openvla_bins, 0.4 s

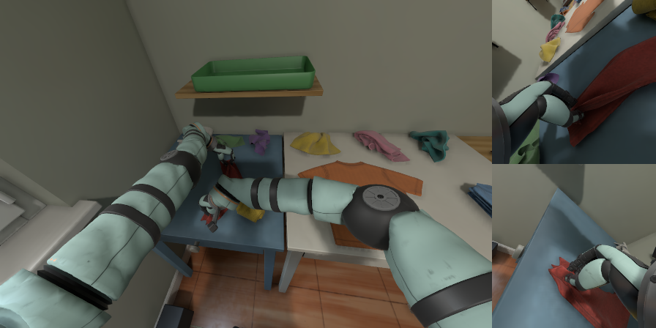R -116 172 561, 8 72 68, -83 -33 45, 0, tips 14 37 103, 19 48 105, 4 46 104. L -81 0 740, 8 73 68, -96 24 -15, 0, tips 15 -35 103, 17 -50 106, 3 -46 104. Base. Head 17 29. Camera 1257, -8 -73 -68

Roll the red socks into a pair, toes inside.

128 128 128 128 128 128 43 128 123 128 128 131 128 128 129 128 128 128 128 128 128 128 41 127 134 129 128 125 129 128 125 128 128 128 128 128 128
